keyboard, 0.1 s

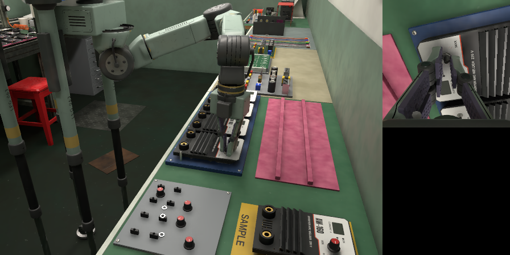R 93 410 709, 0 100 1, -89 0 47, 10. Base. Camera 1264, 0 45 89, 100 0 0

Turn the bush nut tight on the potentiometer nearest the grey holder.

> e3 x1
